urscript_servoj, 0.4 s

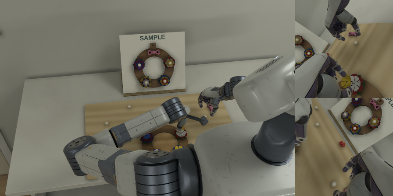R joints 80 41 -105 105 -134 45 -125, 552 -97 69, -1 0 -100, 87 49 0, 29, tips 15 16 125, 15 77 125, 7 43 74, -10 40 66, -22 39 60. L joints 47 35 -69 119 31 -73 45, 468 35 76, 0 0 -100, -86 52 0, 13, tips 15 -28 124, 15 -68 125, 7 -43 70, -10 -41 63, -21 -40 57. Torso joints 768. Base. Camera -257 317 1006, 69 -13 -71, -16 -99 3
servoj([1.4046, 0.7151, -1.8315, 1.8380, -2.3369, 0.7922, -2.1887]) # right
rq_move(177) # right
set_thumb([0.015, 0.016, 0.125]) # right
set_index([0.015, 0.077, 0.125]) # right
set_middle([0.007, 0.043, 0.074]) # right
set_ring([-0.010, 0.040, 0.066]) # right
set_little([-0.022, 0.039, 0.060]) # right
servoj([0.8127, 0.6063, -1.2065, 2.0771, 0.5352, -1.2819, 0.7823]) # left
rq_move(221) # left
set_thumb([0.015, -0.028, 0.124]) # left
set_index([0.015, -0.068, 0.125]) # left
set_middle([0.007, -0.043, 0.070]) # left
set_ring([-0.010, -0.041, 0.063]) # left
set_little([-0.021, -0.040, 0.057]) # left
set_torso([0.768])
set_base([0.000, 0.000, 0.0000])

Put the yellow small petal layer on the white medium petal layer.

servoj([1.4027, 0.7170, -1.8353, 1.8247, -2.3378, 0.7770, -2.2043]) # right
set_little([-0.021, 0.039, 0.060]) # right
servoj([0.8040, 0.5841, -1.2110, 2.0704, 0.5028, -1.3024, 0.8131]) # left
rq_move(229) # left
set_thumb([0.015, -0.030, 0.124]) # left
set_index([0.015, -0.065, 0.125]) # left
set_little([-0.021, -0.039, 0.057]) # left
set_base([0.000, 0.000, 0.0003])
